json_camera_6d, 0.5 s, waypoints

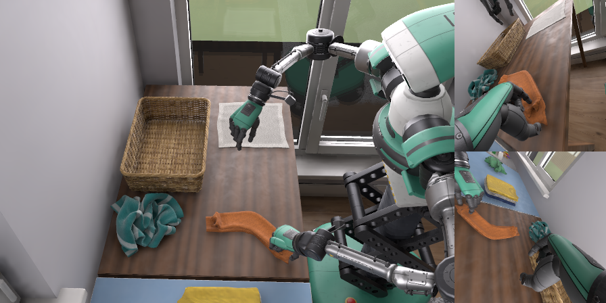R 58 -28 1370, -6 74 67, -66 48 -58, 25, tips 15 19 124, 15 75 126, 6 43 74, -10 40 66, -21 39 60. L 173 292 1271, -4 66 75, 60 61 -51, 29, tips 15 -17 124, 15 -77 126, 6 -44 74, -10 -40 66, -21 -39 60. Base. Camera 1141, 0 -69 -72
{"right": {"position": [0.058, -0.028, 1.370], "rotation": [0.749, 0.478, -0.459, -0.660, 0.478, -0.580], "gripper": 0.025, "thumb": [0.015, 0.019, 0.124], "index": [0.015, 0.075, 0.126], "middle": [0.006, 0.043, 0.074], "ring": [-0.010, 0.040, 0.066], "little": [-0.021, 0.039, 0.060]}, "left": {"position": [0.173, 0.292, 1.271], "rotation": [0.795, -0.431, 0.426, 0.605, 0.611, -0.511], "gripper": 0.029, "thumb": [0.015, -0.017, 0.124], "index": [0.015, -0.077, 0.126], "middle": [0.006, -0.044, 0.074], "ring": [-0.010, -0.040, 0.066], "little": [-0.021, -0.039, 0.060]}, "base": [0.000, 0.000, 0.000]}

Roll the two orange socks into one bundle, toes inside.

{"right": {"position": [0.058, -0.028, 1.370], "rotation": [0.749, 0.478, -0.459, -0.660, 0.478, -0.580], "gripper": 0.025, "thumb": [0.015, 0.019, 0.124], "index": [0.015, 0.075, 0.126], "middle": [0.006, 0.043, 0.075], "ring": [-0.010, 0.040, 0.066], "little": [-0.021, 0.039, 0.059]}, "left": {"position": [0.173, 0.299, 1.277], "rotation": [0.796, -0.430, 0.426, 0.604, 0.612, -0.511], "gripper": 0.029, "thumb": [0.015, -0.016, 0.124], "index": [0.015, -0.078, 0.125], "middle": [0.006, -0.044, 0.075], "ring": [-0.010, -0.040, 0.066], "little": [-0.021, -0.039, 0.059]}, "base": [0.000, 0.000, 0.000]}
